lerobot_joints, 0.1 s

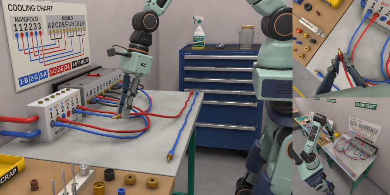R joints -10 36 24 109 -17 20 -9, 498 294 116, 21 26 -94, 77 -64 -1, 16. Torso joints 433. Base. Camera 185 1081 398, 28 -92 -28, -96 -28 -3
{"j1.pos": -9.5, "j2.pos": 36.0, "j3.pos": 23.6, "j4.pos": 109.1, "j5.pos": -16.7, "j6.pos": 20.2, "j7.pos": -8.6, "grip.pos": 11, "t1.pos": 433.1, "forward.pos": 0.0, "left.pos": 0.0, "turn_left.pos": 0.0}

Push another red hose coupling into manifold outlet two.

{"j1.pos": -13.6, "j2.pos": 37.9, "j3.pos": 16.0, "j4.pos": 103.3, "j5.pos": -15.4, "j6.pos": 21.5, "j7.pos": 0.4, "grip.pos": 0, "t1.pos": 432.5, "forward.pos": -0.1, "left.pos": 0.0, "turn_left.pos": 0.0}
